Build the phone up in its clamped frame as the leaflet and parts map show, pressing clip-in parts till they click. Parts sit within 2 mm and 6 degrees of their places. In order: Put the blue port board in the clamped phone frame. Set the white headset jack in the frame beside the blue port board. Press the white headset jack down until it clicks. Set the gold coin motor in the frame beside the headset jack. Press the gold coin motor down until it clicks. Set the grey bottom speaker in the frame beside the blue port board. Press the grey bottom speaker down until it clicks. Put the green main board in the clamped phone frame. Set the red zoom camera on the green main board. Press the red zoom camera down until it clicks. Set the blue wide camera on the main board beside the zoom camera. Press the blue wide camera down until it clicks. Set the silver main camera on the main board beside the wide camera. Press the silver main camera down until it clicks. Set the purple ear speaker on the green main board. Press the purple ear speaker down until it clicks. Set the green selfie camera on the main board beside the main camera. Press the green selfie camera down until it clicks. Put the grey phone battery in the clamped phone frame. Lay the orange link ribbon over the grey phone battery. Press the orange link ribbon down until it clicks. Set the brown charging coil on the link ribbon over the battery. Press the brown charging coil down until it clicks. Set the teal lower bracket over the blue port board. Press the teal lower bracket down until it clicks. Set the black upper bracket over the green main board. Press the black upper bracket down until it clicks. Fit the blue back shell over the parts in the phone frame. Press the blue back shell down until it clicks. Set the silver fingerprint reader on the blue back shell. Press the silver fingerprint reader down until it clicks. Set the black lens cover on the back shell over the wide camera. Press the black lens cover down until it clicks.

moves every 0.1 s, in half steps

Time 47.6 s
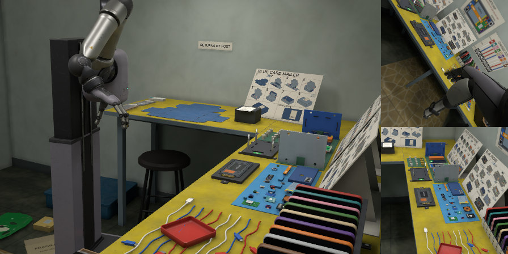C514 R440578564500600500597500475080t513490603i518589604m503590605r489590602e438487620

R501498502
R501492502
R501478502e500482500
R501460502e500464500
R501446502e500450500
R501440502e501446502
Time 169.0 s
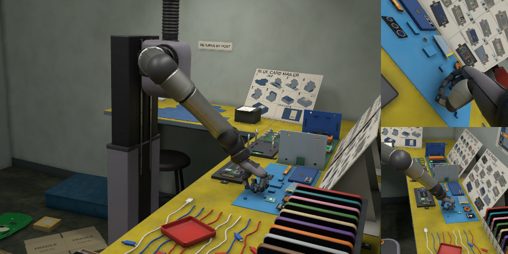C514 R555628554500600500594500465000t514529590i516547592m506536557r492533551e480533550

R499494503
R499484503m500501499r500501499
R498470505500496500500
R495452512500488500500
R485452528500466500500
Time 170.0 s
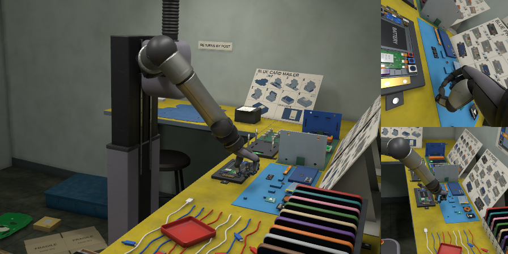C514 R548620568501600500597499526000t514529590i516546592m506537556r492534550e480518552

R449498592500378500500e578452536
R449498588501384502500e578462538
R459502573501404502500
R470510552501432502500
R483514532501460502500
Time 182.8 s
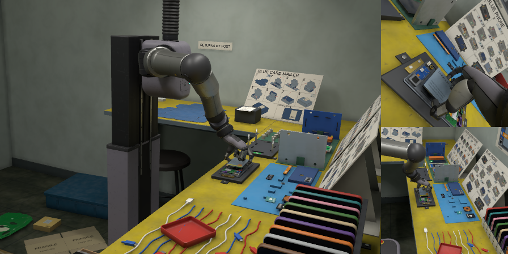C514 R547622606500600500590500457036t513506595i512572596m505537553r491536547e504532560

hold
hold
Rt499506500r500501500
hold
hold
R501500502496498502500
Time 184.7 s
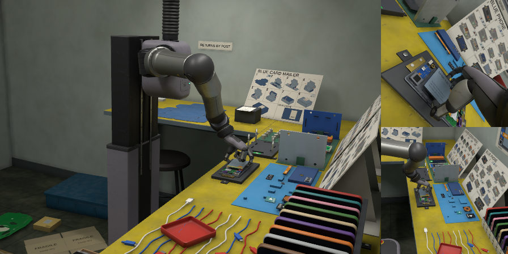C514 R547623606499600496591499458038t512504596i513574597m505537553r491537547e507532561

Rt500499502
Rt499499501
R501498502
R501496502t499498500
R500494500504500498500
R498492501506500499500t500498500
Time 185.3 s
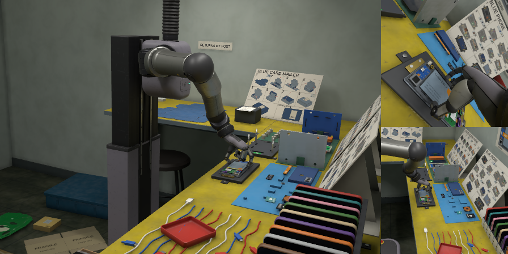C514 R547622606499600497591499458040t511503598i513574599m505537553r491537547e507532561

R498492501508500498500t501499500i500501500m500499503r500499503
Rm500500505r500499504
R501496502504500498500t501500500i500501500m500500505r500499504
R501498502i500501500m500500505r500499505
Rm500500505
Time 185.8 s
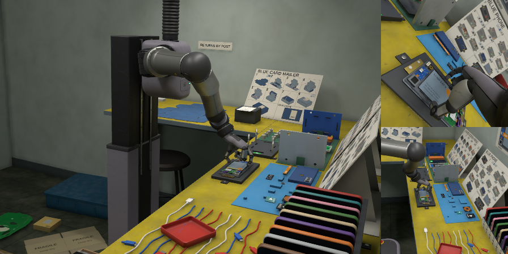C514 R547621606500600500591500458040t512503598i513575599m505537559r491535552e504531560

Rr501499504
hold
hold
R507496501t500506493i500492492
R519494497t501512492i501489492
R551488489500502500500i501489494
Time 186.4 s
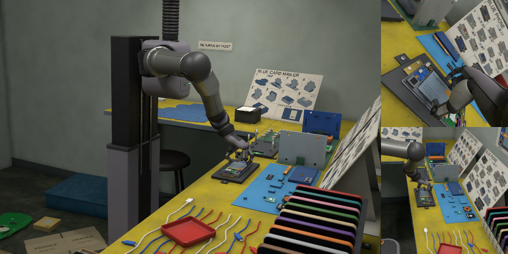C514 R548621605500600500591500458035t512506595i513571595m505537562r492534555e504531560

R583486482t501510497i501491498e522482516
R614486477500504500500t501512499i501488500e534488525
R635490473500506500500i501492500e541494531
R643500471500506500500t501507500
R641508472500506500500t501504500i500497500
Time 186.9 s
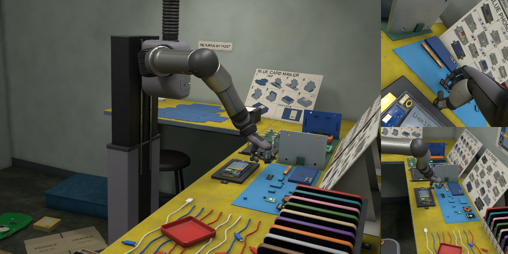C514 R570620600499600500590501455010t514523591i515555592m505537562r492534555e511529565

R619516476t500494499i501497499
R590522482501504497500t500496500i500498500
R555520489t500501500
R529514494t500503500
Rt500504500
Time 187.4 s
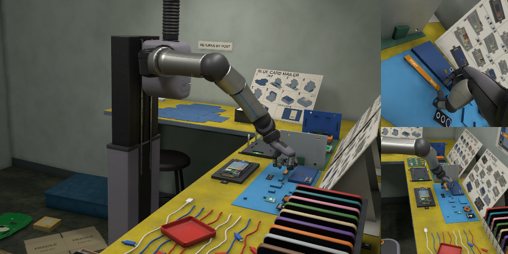C514 R588623596500600500588500453009t514523591i515553592m505537562r492534555e519532572

R503502501t500501499i500498499
Rt501503498i501496498m500500498r500500498
Rt500500499i500499500m500499500r500499500
Rt500501501i500502501m500500501
hold
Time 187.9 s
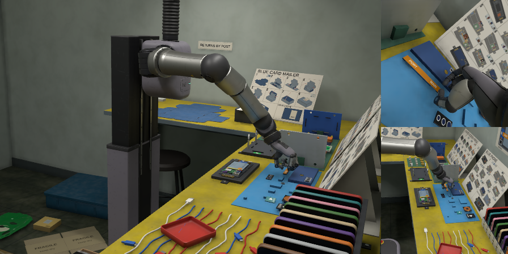C514 R588624596500600500588500453006t515525589i515552591m506536562r492534555e519533572

Rt500500501
hold
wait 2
R498504501495500496500
R497508504493500490500
R496514505494500489500
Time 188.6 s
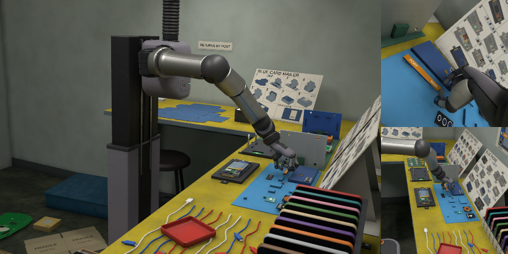C514 R588625596503600498588496453007t515526590i515554592m506537563r492533555e519533572

R497514504495500491500
R497514504
R499510503
R499506503
hold
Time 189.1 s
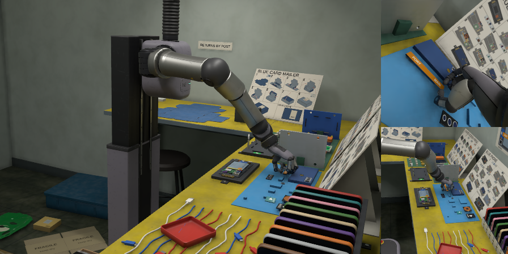C514 R588627596506600497588493453007t515526590i515554592m506537563r492533555e520536572

hold
Rt500504500i500496500
Rt500505500i500495500
Ri500495500
Ri501495500
Rt500497500i500498500
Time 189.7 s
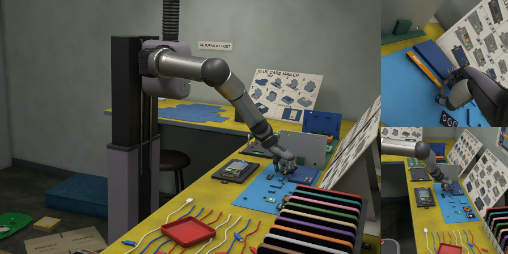C514 R588627596506600497588493453001t515529591i515550592m506537563r492533555e520536573

Rt500500499i500497498m500500499r500501500
Rt500501498i500497497m500500497r500500498
Rt501504499i501496498
Rm500500497r500500497
Rm500500497
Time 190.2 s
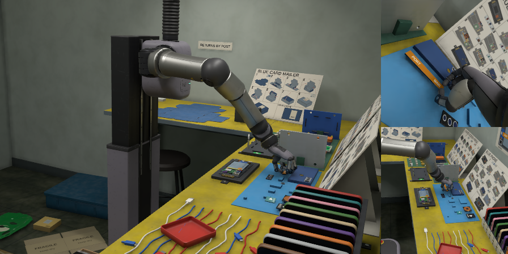C514 R588627596506600497588493453002t515528591i515548592m506537560r492533553e520536572

Rt500504498r500500498
Rm500500497r500501498
hold
R500496500
R498488501
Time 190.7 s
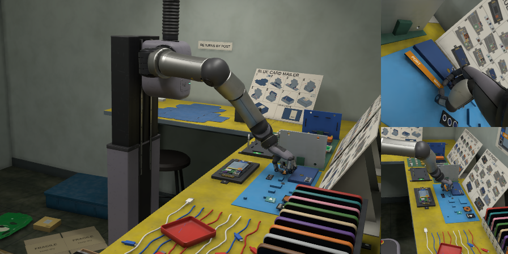C514 R588627596506600497588493453002t515528591i516548592m506537556r492535550e520536572

R496474500
R489458501
R469456501501500502500e476468476
R436466499e459476460
R402480497502500504500
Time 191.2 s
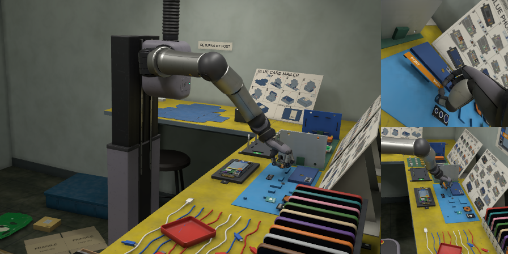C514 R583621596505600497588494453002t515528591i516548592m506537556r492535550e516531569

R376490495503500505500
R358496495503500505500
R349498496504500507500
R354498497e415496450
R370498498503500505500e419500457
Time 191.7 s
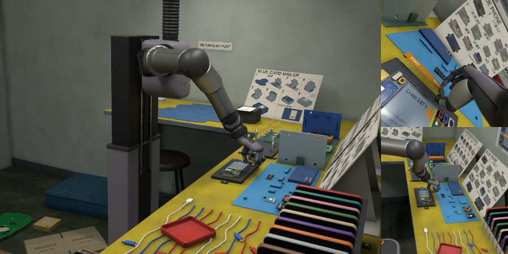C514 R556620594502600499588497453002t515528591i516548592m506537556r492535550e501528558

R401502500503500505500e434510469
R436508502e458508479
R465512502
R485512501
R494510501
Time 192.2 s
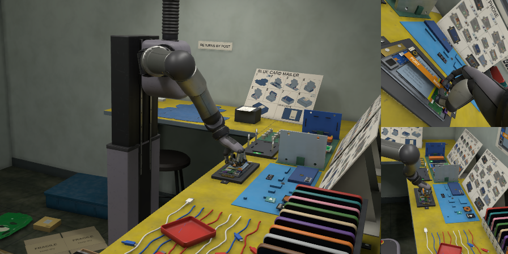C514 R542621594500600500588500453002t515528591i516548592m506537556r492535550e493530554

R498506501
hold
hold
hold
hold
R501502502496504500500
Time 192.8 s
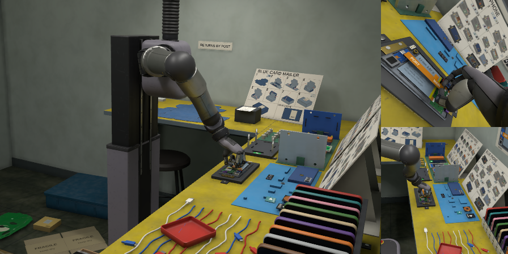C514 R542622594500600500588500453002t515528591i516548592m506537556r492535550e493530554

R502504504493508499500
R502506504493508499500
R502506504
R501506502
hold
